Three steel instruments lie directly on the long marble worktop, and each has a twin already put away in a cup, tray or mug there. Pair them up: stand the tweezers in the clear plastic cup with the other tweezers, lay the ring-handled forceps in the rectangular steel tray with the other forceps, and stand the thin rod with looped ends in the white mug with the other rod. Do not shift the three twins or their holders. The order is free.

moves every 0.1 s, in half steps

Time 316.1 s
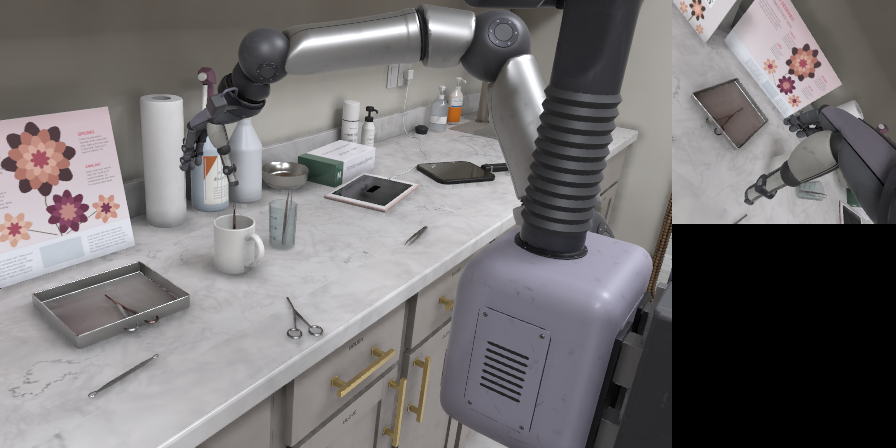C523 R458575464500600500420500561081t513490603i518589604m503590605r489590602e552523455

R501498498
Rm500499500
Ri498500500m500484499r500491501
Ri496500500m500463488r500464495
Ri496500500m501452468r502446473
Ri497500500m502463463r502455456
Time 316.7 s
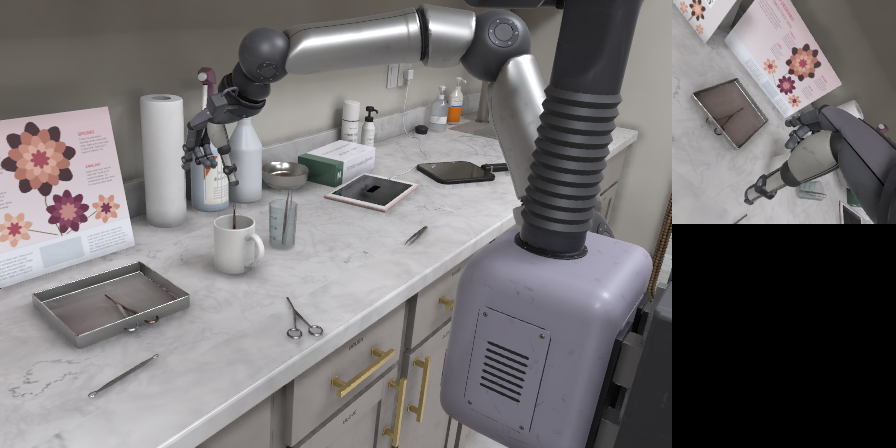C523 R458575464500600500420500560065t513490603i514589604m504546586r490545589e552523455

Rm502482472r502478459
Rr501496477
Rm500498494
Rt500501500m500500495r500500497
R504506499499496502500t500508501i499492501
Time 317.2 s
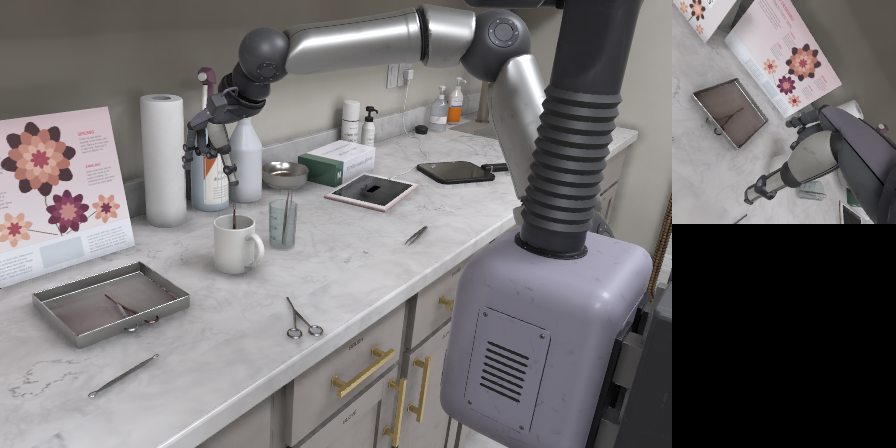C523 R458575464500600500420500560060t513490603i513589604m505536563r492534556e552523455

R512516502497488503500t500511498i499489497
R521526506494478504500t500514492i500487493
R527532508491466507500t500513487i500488487
R533538510488458509500t500510488i501490489
R535542510486454510500t501511493i501490494
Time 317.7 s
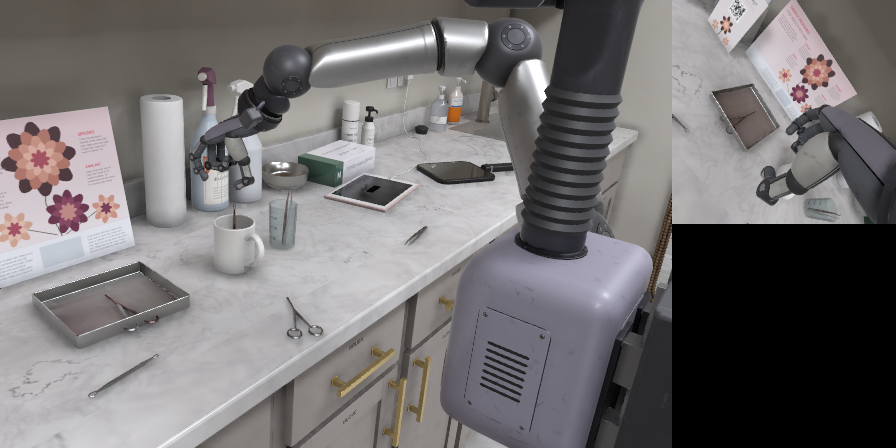C523 R463581466496600494410499543030t513510592i513568592m505536562r491534555e559526463

R536544511486454510500t500510497i501490498
R538548512486454510500t500505499i500498499
R541548510488454510500t500508498i501493497m500500498r500500498
R541550510488452510500t500501500i500497500m500500501r500501500
R539548510488452510500m500500501r500500501
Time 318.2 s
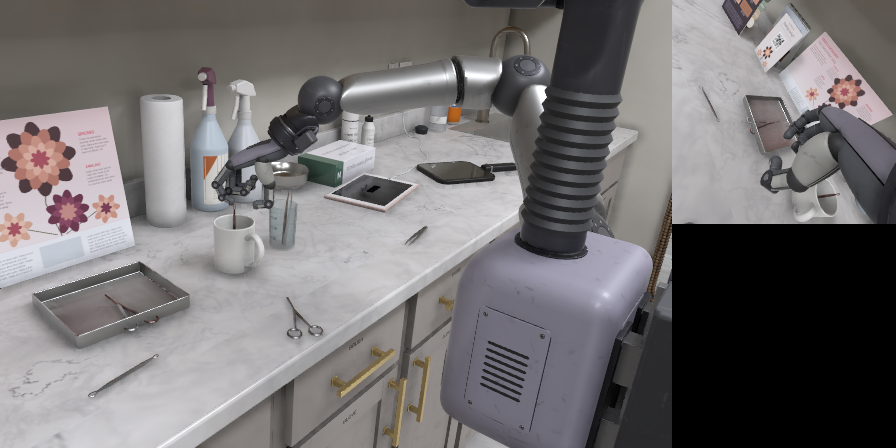C523 R471591468493598482401495510016t513519590i514559591m505536562r491534555e570539479

R536546511486452510500t501500501m500500501r500500501
R535542510488458509500t501502499i501496499
R531538509491468507500t501510497i502490496m500500497r500500498
R524530504494478504500t500502499i500498499m500500499r501500500
Rt500499501i499503501m500500501r500500501
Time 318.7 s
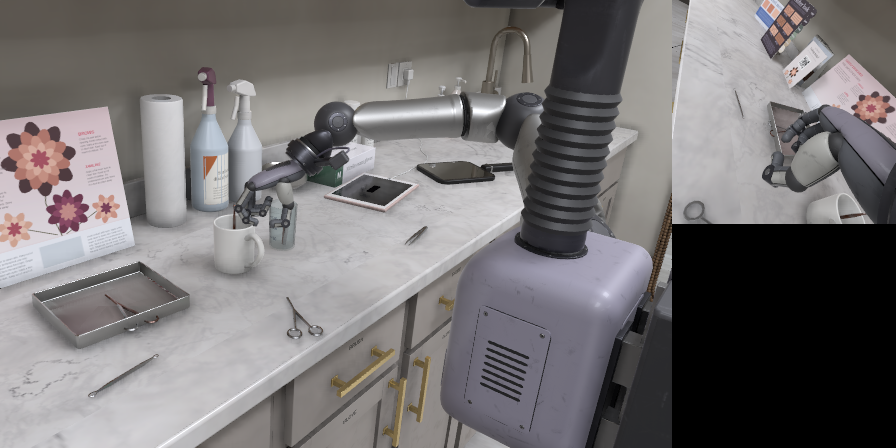C523 R477599470493596474401490487008t514524589i515552589m505536561r492534554e576554488

Rm500500502r500500501
R501500498
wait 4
R499498496
hold
hold
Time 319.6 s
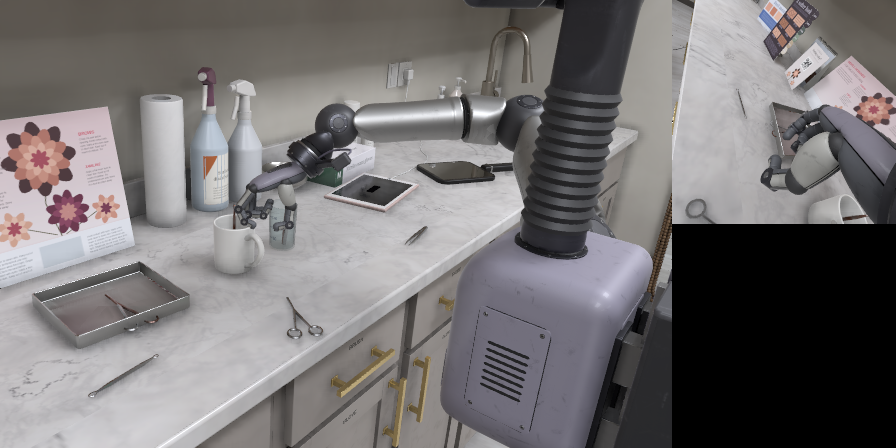C523 R478600470494596473402489485014t514520590i514558591m505536563r492534556e577555488

hold
R508520507503498499500
R518542521507496498500
R528566535511492498500e521536512
R534580542518488498500
R535592544525484496500
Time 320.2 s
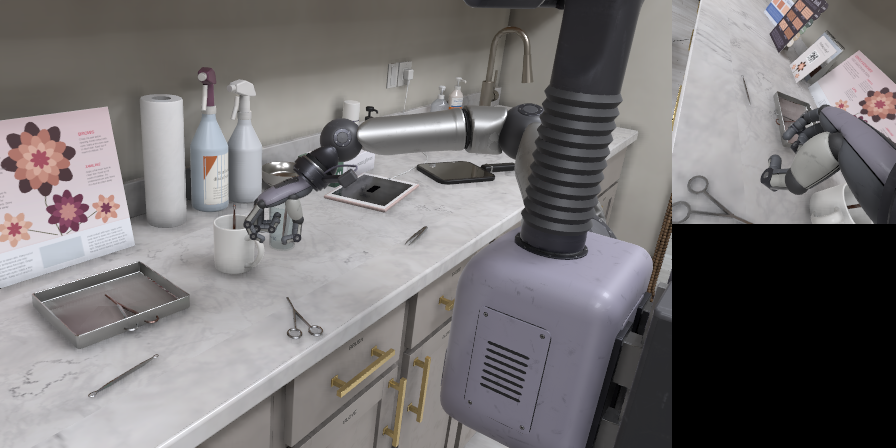C523 R482609475496597478402491480014t514520590i514558591m505536563r492534556e579560490

R535596544529482496500
R531596539529482496500
R527590533527484497500
R520580522520488497500
R512564515515492499500
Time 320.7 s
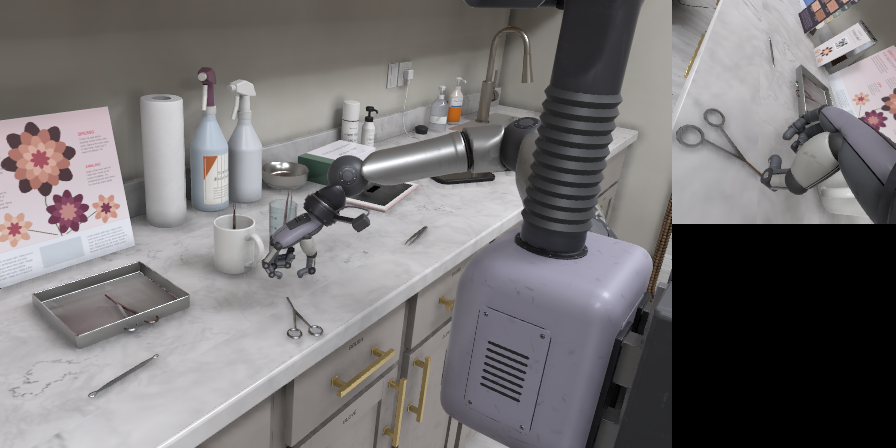C523 R488629484500600497405499468014t514520590i514558591m505536563r492534556e580565491

R506542506
hold
R501506498
hold
hold
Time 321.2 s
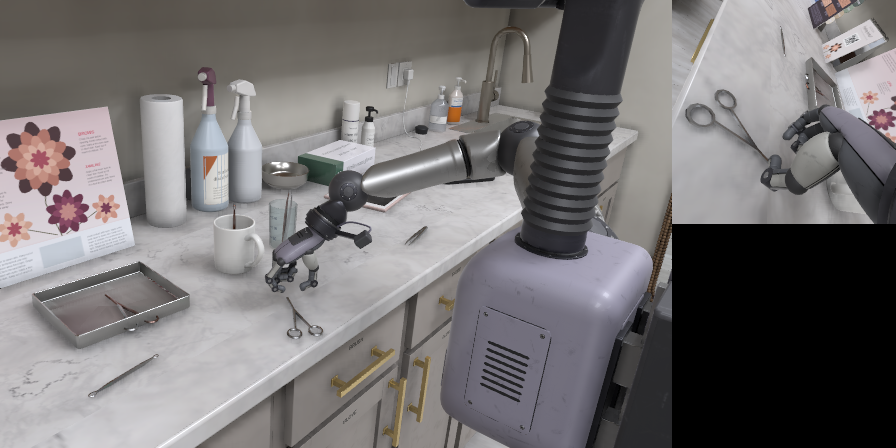C523 R489634485500600500406500466014t514520590i514558591m505536563r492534556e580566491

hold
R500514500
R500532500
R502546501
R500546500500502500500
R500538500
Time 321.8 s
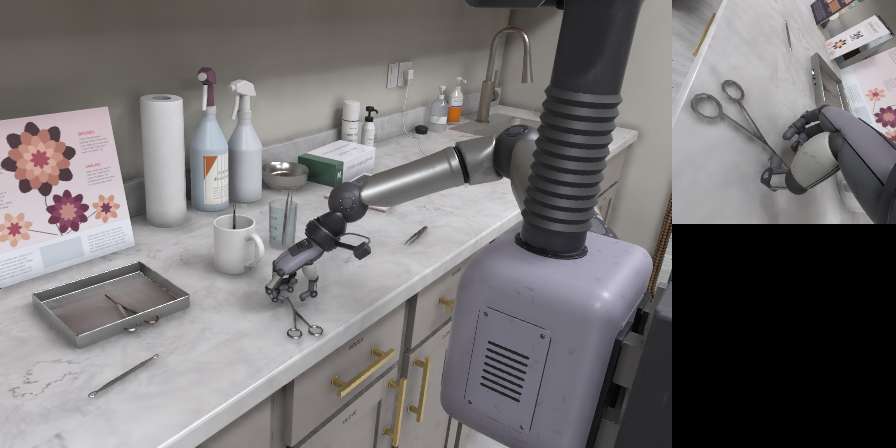C523 R489640486500600500406500466014t514520590i514558591m505536563r492534556e578568492

R501528498e497518503
R501516498e499512502
R501508498e497508501
Ri500501501e500500500
hold
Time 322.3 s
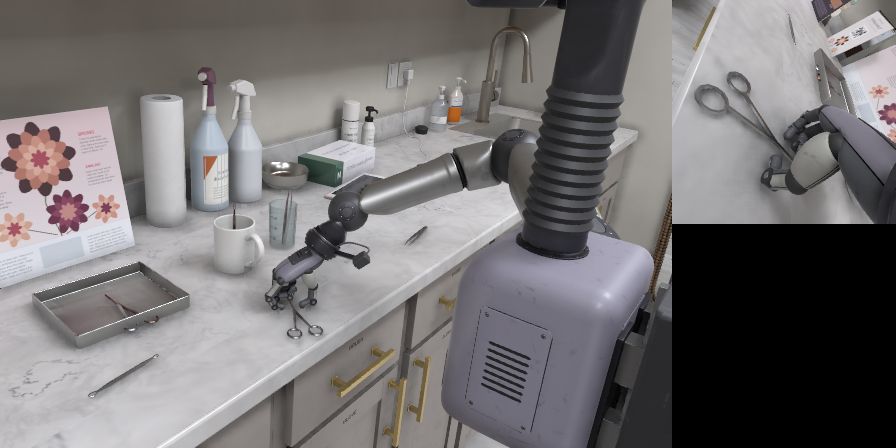C523 R489644486499600500406499467014t514521590i514558591m505536563r492534556e578570492

hold
hold
Rt500504500i500496501
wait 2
Rt500503501i500496501
Ri500496501
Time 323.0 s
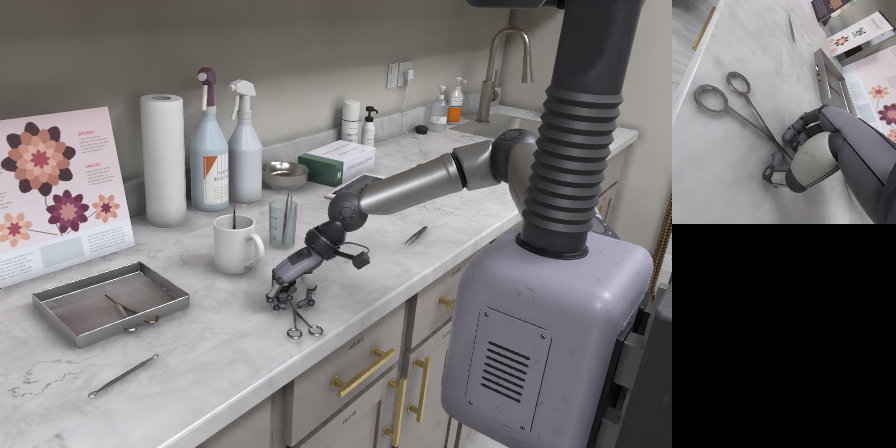C523 R489644486499600500406499467008t514524590i515553591m505536563r492534556e578570492

Rt500499501
Rt500496500i500496501
Ri500496501
Ri500496501
R503506499i500496501
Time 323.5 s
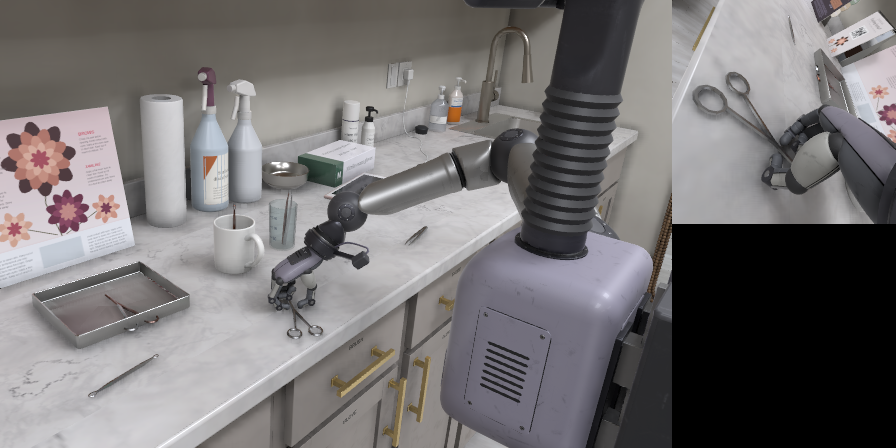C523 R489644485499600500406499467008t514522590i515548591m505536563r492534556e578570492

Ri500496501
Ri500496501
Ri500496501
Rt500502500i500499500
Rt501507499i501496498m500500498r500500498
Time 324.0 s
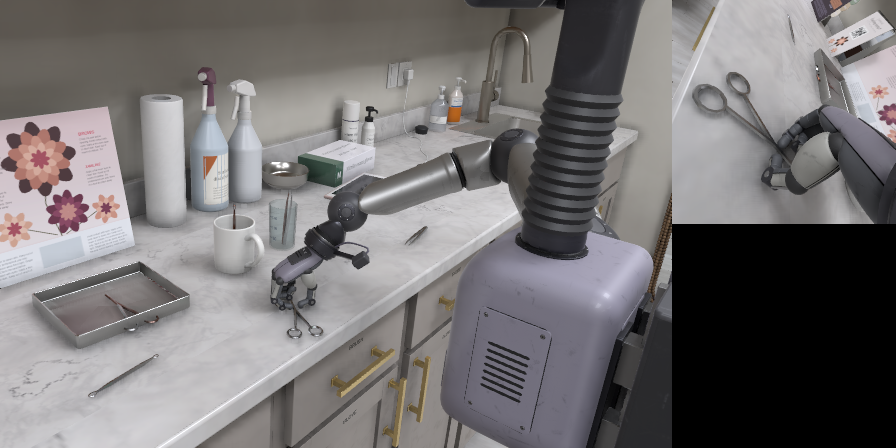C523 R489644486499600500406499467005t514522590i516543590m505536563r492534555e578570492

Rt501512496i501493495m500500497
Rt501511496i501492495r500500497
Rt501509497i501492496m500500497
Rt501509497m500500497r500500498
Ri501491496r500500498
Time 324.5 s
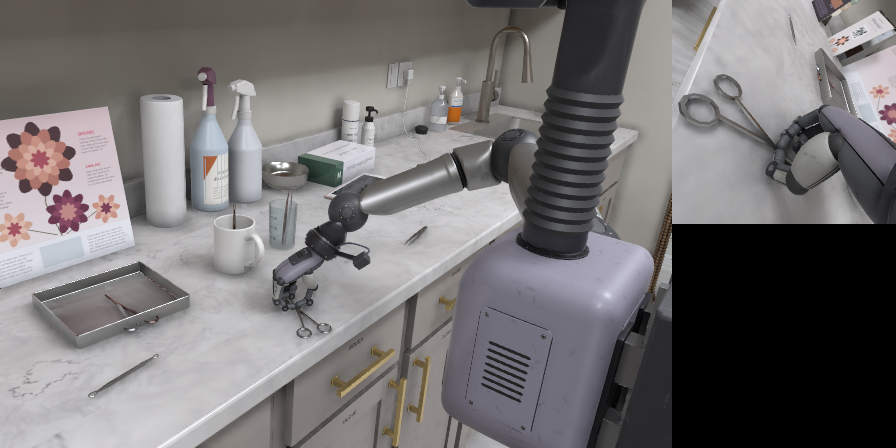C523 R489644485500600500406500467000t514528589i517540590m505537558r492534552e578570492

Rt502510496m500500497r500500498
Rt502511496i502491494r500500498
R500504500
R500498500m500500498r500501498
R498490499
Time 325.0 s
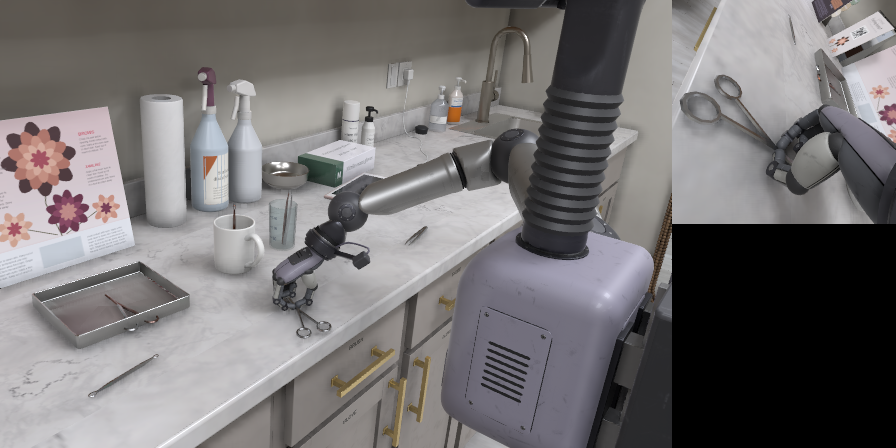C523 R489643485500600500406500467000t514528589i517540590m505537555r492534549e578570492

R494478500
R486466497500502500500i502490493m500501498r500501498
R476454496500508500500
R465448496500516500500
R453446496503528499500e465458490
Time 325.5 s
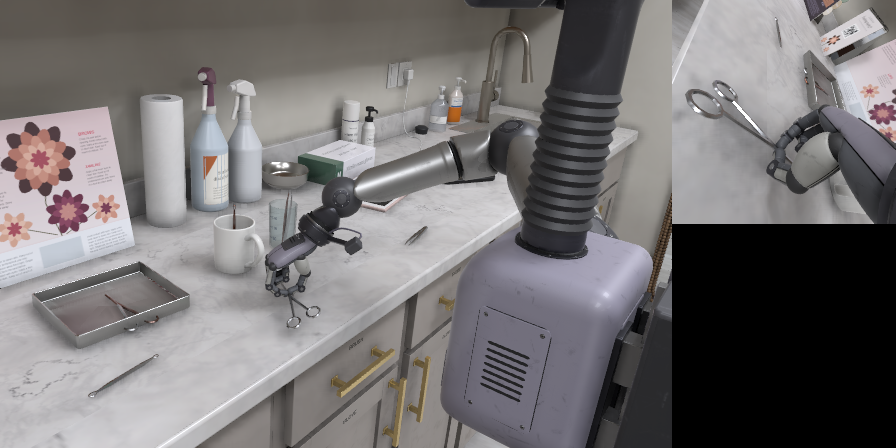C523 R485636485500600500404500472000t514529589i517540591m505538553r492536547e576566491

R438444495503540499500
R424444494502546501500
R413444492502550501500
R405446492502550501500
R399448492502550501500
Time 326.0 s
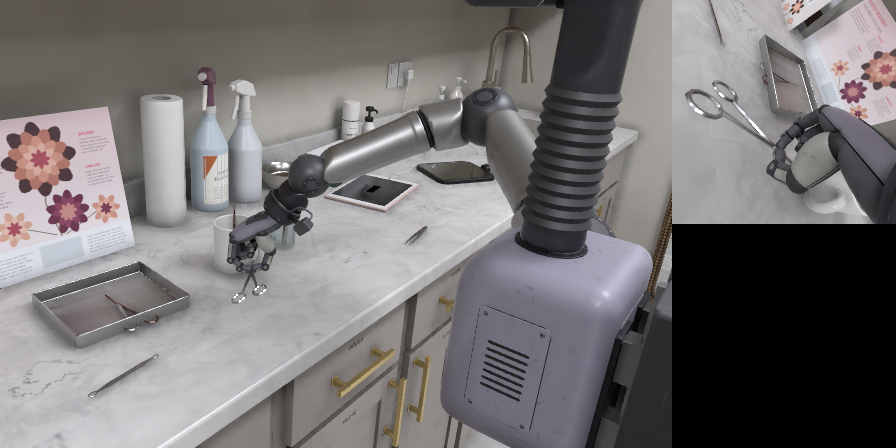C523 R468625485501600501400501505000t514529589i517540591m505538553r492536547e562553485

R396452493502550501500
R395456492502552501500
R393458491501552503500e396488433
R393462491501552503500
R397466491501550503500
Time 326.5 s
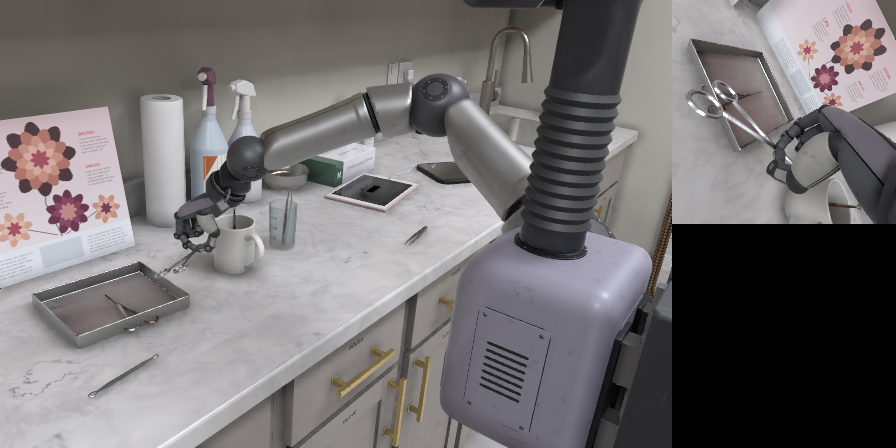C523 R448617484501600502408500538000t514529589i517540591m506538553r492536547e540547472

R403468491502550501500
R412472492502550501500
R420476491502548501500
R432480493502540501500
R445482493502530501500
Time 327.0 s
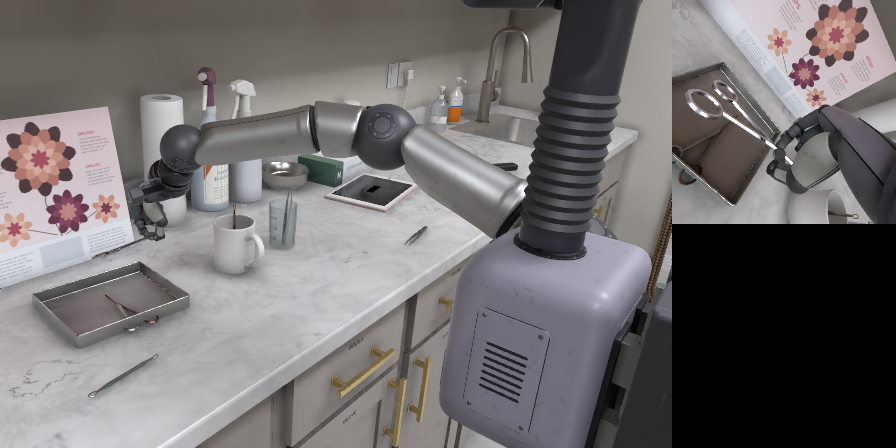C523 R428611482502600502428500569000t514529589i517540591m505538553r492536547e520556456

R465488496501518503500
hold
hold
hold
hold
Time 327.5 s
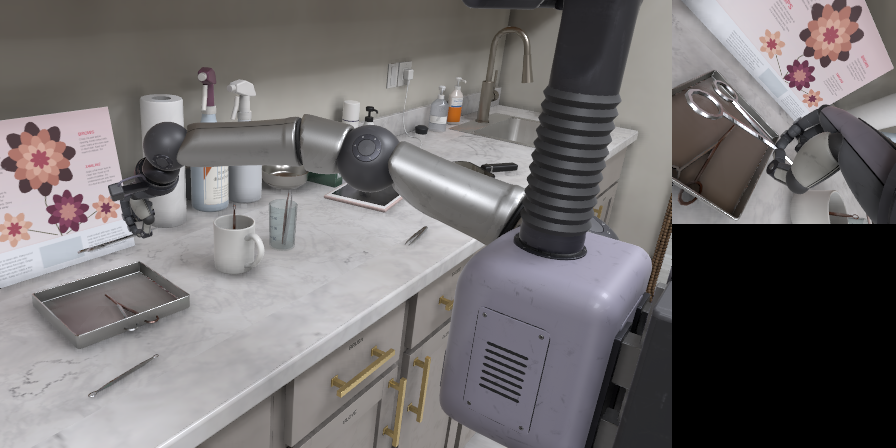C523 R425610482501600502432499573000t514529589i517540591m505538553r492536547e515562451

R501498498
R499508497502500501500
R496526499505500504500
R494550500510500508500
R491570501518500515500
R493584502525500520500t502509496i502490491r500501500
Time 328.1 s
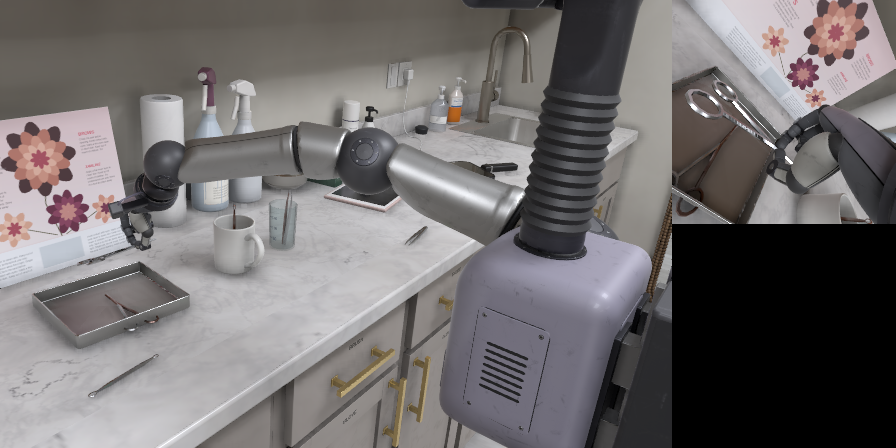C523 R424617483497600507432493573000t514529589i517540591m505538553r492536547e515563451

R496592499528500523500e491506484
R499590497525500520500
R499580496518500515500
R499564496511500510500
R501546498
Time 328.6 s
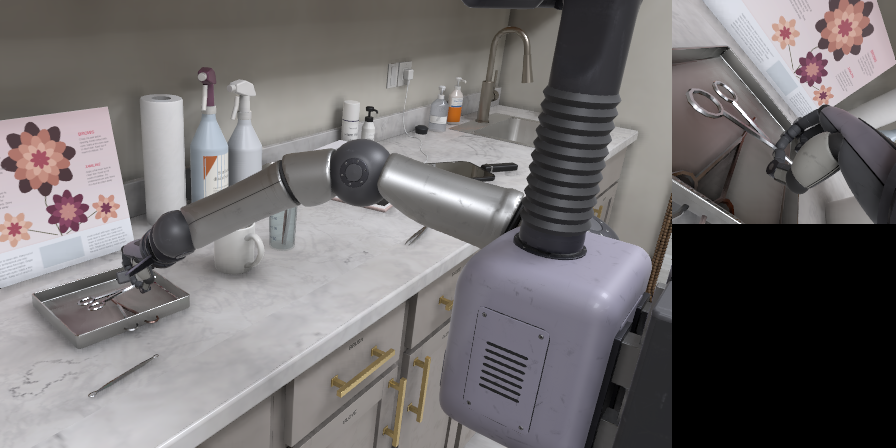C523 R422635483485596523434473570000t514529590i517540590m505538553r492536547e512567447

R503530499
hold
R501504498
hold
hold
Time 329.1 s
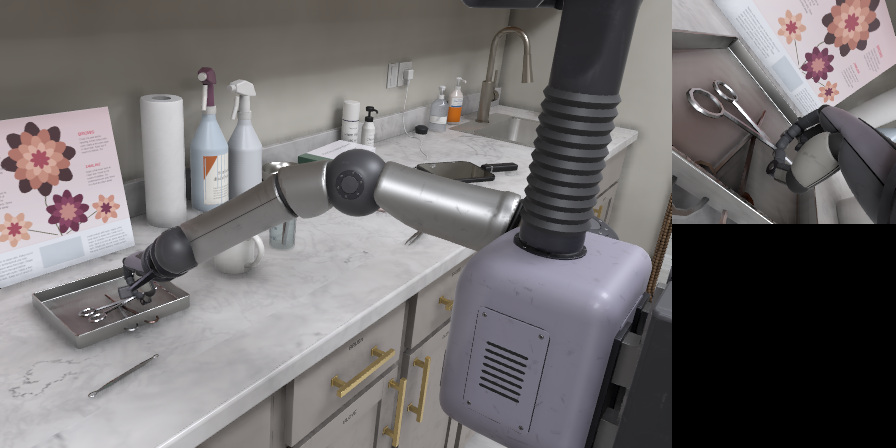C523 R422639483484596524435472570000t514529590i517540590m505538553r492536547e512570446

hold
hold
hold
R503496499
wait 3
R503498499t502507497i502492494
Rt501502499i501497498
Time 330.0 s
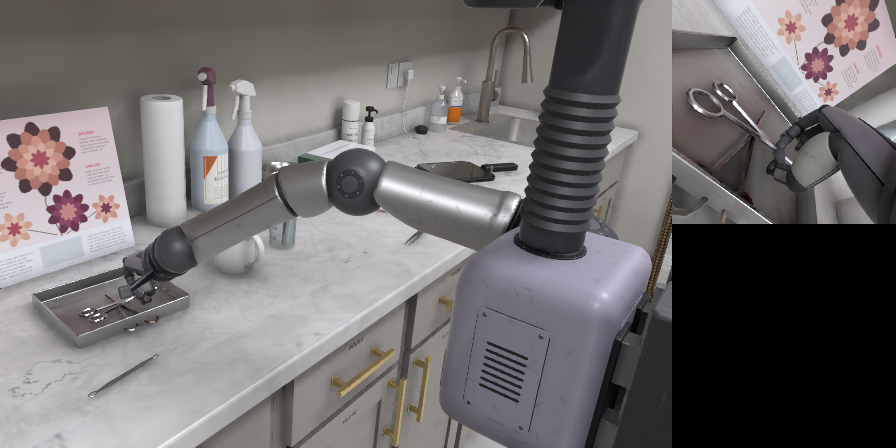C523 R422639483484596524435472570000t514529590i517540590m506538553r492536547e512569446

Rt500499500i500501500
Rt500498500i500502501
Rt500497500i498504501
Rt500495501i499504501
Rt499488501i497517500m500499504r500499504
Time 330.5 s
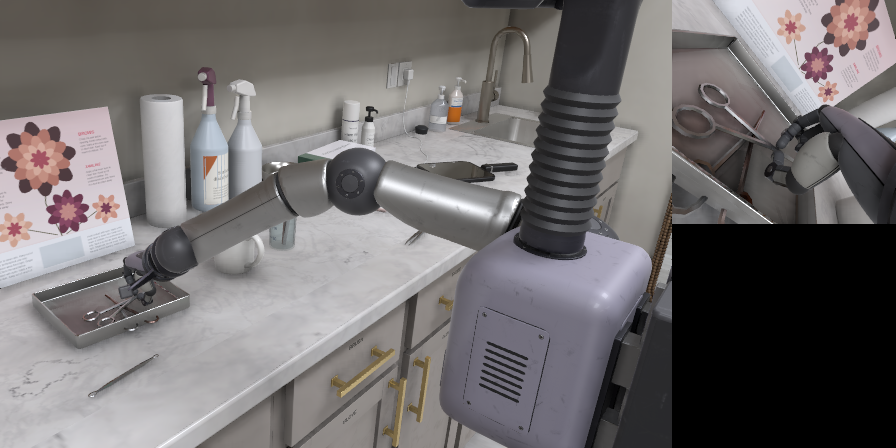C523 R423639483484596524435472570001t514526590i517542591m505538553r492536547e512569446

Rt500491500m500500505r500498505
Rt500496500i498512500m500500505r500498506
Rt500502500m500500505r500499505
Rt500503500m500500505
Rm500499504
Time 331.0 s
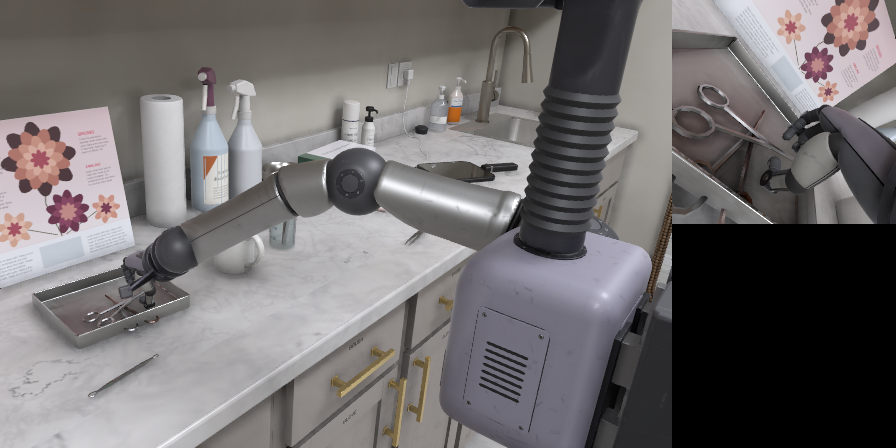C523 R423639483484596524435472570016t514519591i514558591m506537560r492534554e512569446

hold
hold
R502486494r500499501
R505474491
R509460480495498502500
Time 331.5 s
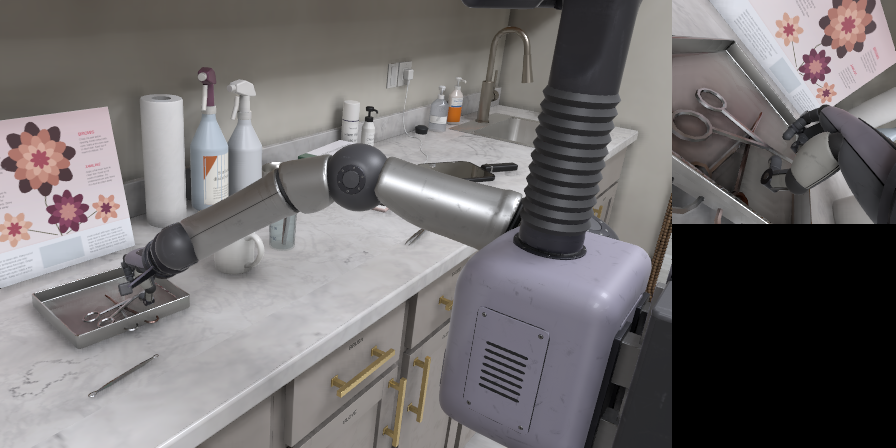C523 R423637483484596524435472570015t514520590i514558591m506536562r492533556e512567446

R516454467490494503500
R521454452478490507500
R527456437469484508500
R534464423462482512500e539422516
R538474412459480513500e541428515
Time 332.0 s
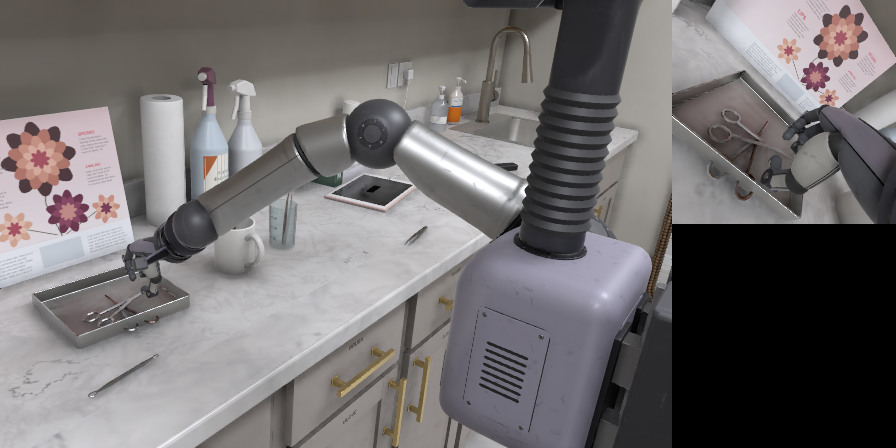C523 R427629471477597504430480568015t514520590i514558591m506536562r492533556e517553447

R540486406457480514500
R539496403457478512500
R539506403455478512500
R540514406455478512500
R537522415455480512500
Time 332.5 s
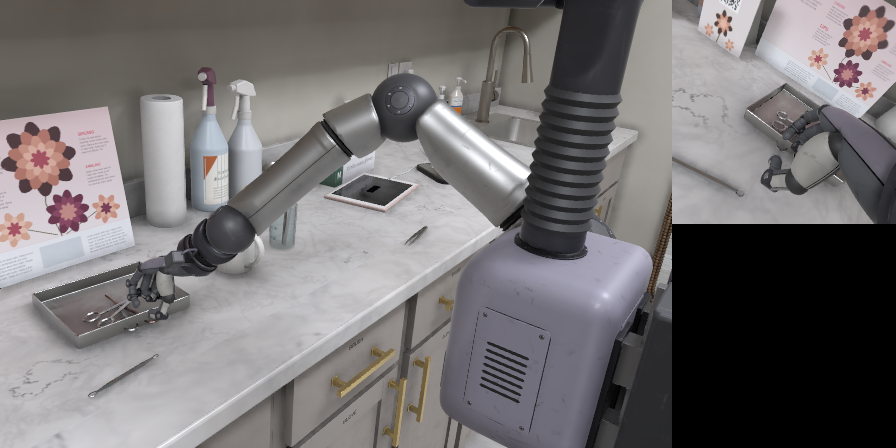C523 R435629450470591470421494561015t514520590i514558591m506536562r492533556e525545455

R530526428459480513500
R521532448468484512500
R513534464478488509500
R507526479488494504500
hold
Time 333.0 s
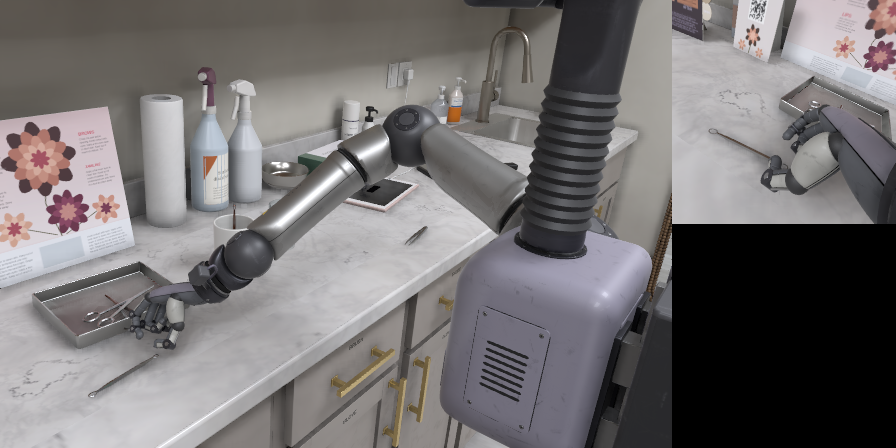C523 R439635440469581451416500554015t514520590i514558591m506536562r492533556e531559471

hold
hold
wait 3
R501500498
R499502497
hold
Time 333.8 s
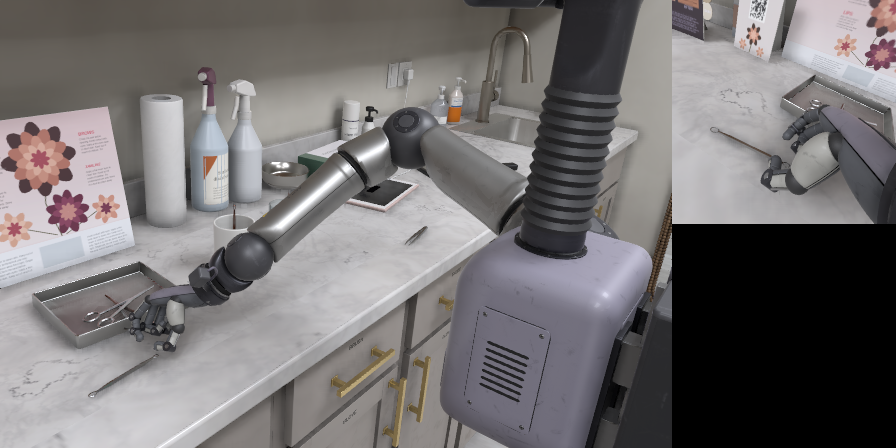C523 R439635440468581451416500554015t514520590i514558591m506536562r492533556e531560472

hold
hold
R503512499
R503526499
R504534501
R502534501
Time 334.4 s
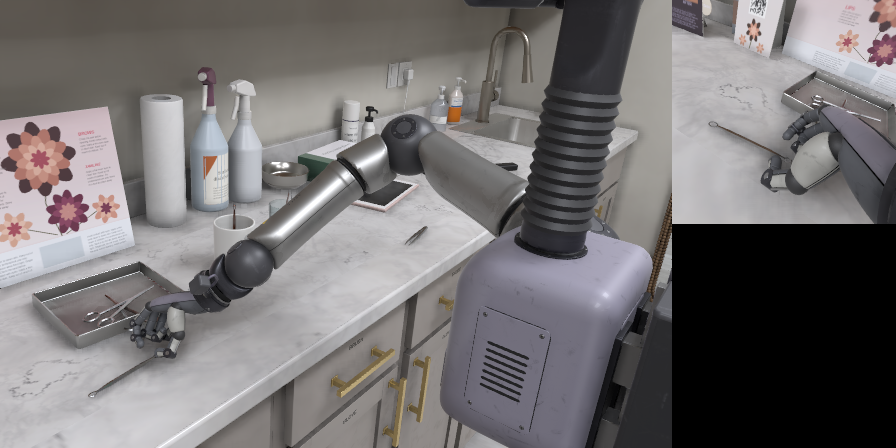C523 R439639440469581451416500554015t514520590i514558591m506536562r492533556e531563473

R501528498
R501522498
R501514498
hold
hold
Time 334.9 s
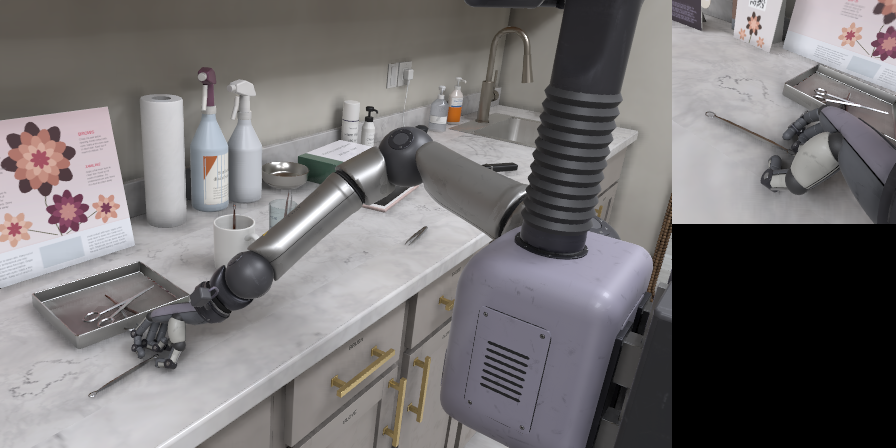C523 R439643440468581451416500554015t514520590i514558591m506536561r492533556e531567474

Rm499501502
hold
hold
Rt501505500i501495500m500500501
hold
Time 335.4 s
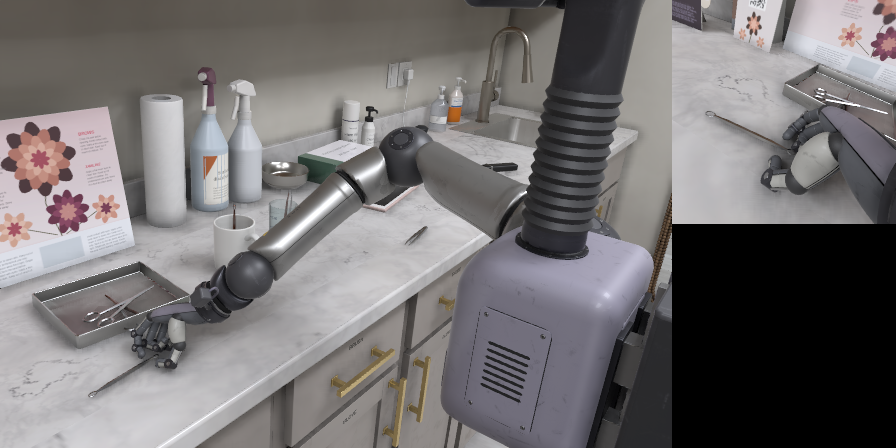C523 R439643440468581451416500554015t514520590i514558591m505537561r492533556e531567474

hold
Ri500495500
Rt500502500i500495500
Ri500495500
Rt500503500i501495500
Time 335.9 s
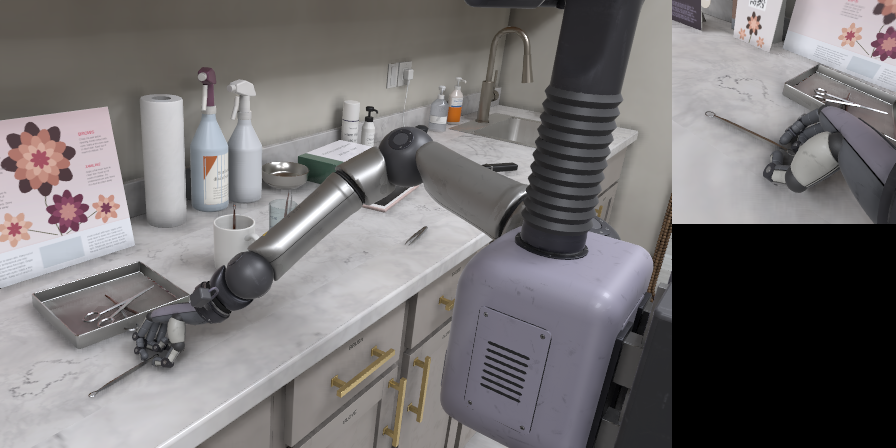C523 R439643440468581451416500554005t515526591i515550592m505536561r492533556e531567474

Rt500503500i500499500
Rt500503500
Rt500503500i500501500
Rt500504500
Rt500504500
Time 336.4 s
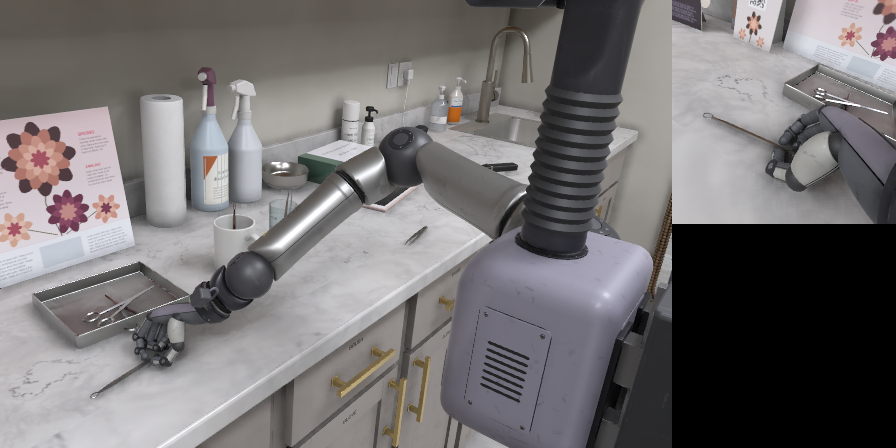C523 R439643440468581451416500554001t515530591i515550592m505536561r492533556e531567474

Rt500502498i500496498
Rt500506496i501492496m500500499r500500498
Rt501510493i502488493m500500497
Rr500500497
Rt501512494i502489494m500500497
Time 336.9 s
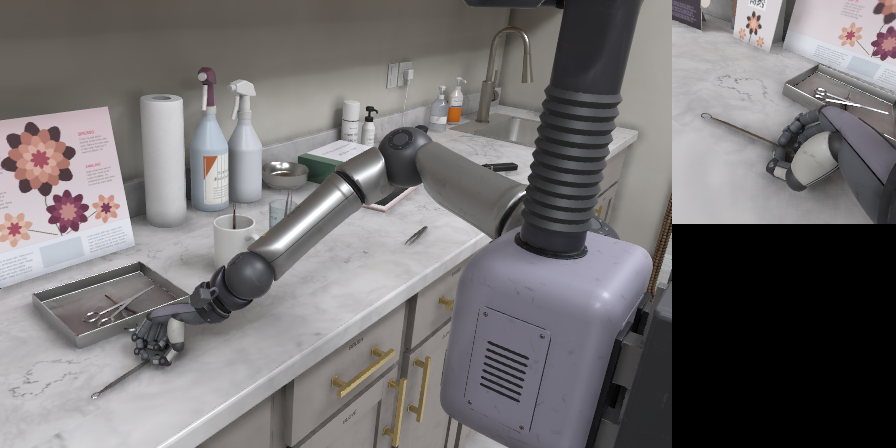C523 R439643440468581451416500554000t515531590i517548592m505536559r492533554e531568474

Rm500500497r500500498
Rr500500498
Rt502511494m500500497r500500498
hold
Rm500500498r500500498
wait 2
